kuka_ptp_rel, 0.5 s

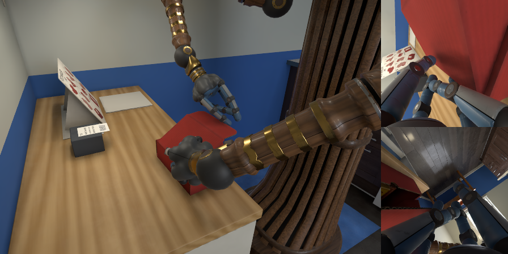R joints 37 107 -131 120 -10 23 73, 481 2 1024, -27 70 -66, -23 61 76, 0, tips 0 28 160, 32 5 190, 0 34 189, -24 7 188. L joints 38 87 -128 81 -2 46 122, 692 49 955, -13 -87 -47, -82 36 -44, 0, tips 0 -28 160, 32 -5 189, -1 -38 191, -34 -6 190. Torso joints 417. Base. Camera 950 608 1382, -41 -79 -46, -89 46 1

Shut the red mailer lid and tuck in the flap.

R: PTP_REL {A1 -1.03, A2 -1.90, A3 -3.12, A4 3.54, A5 2.02, A6 -14.44, A7 3.17}
R: SET_ring({ring_x -2.3, ring_y -3.1, ring_z 0.0})
L: PTP_REL {A1 0.38, A2 -0.37, A3 0.44, A4 0.25, A5 -0.80, A6 -0.03, A7 -2.02}
L: SET_thumb({thumb_x 0.0, thumb_y 3.5, thumb_z 2.4})
L: SET_ring({ring_x -2.5, ring_y 3.2, ring_z 0.9})
